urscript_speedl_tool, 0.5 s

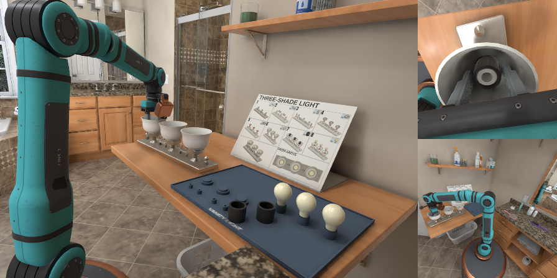R -240 261 1140, -1 100 0, 73 1 68, 50. Base. Camera 1156, 1 26 97, 100 -5 0

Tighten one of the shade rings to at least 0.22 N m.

speedl(in_tool([0.001, 0.000, 0.000, 0.01, -0.01, -2.10]), a=5)
rq_move(138)
set_base([0.000, 0.000, 0.000])
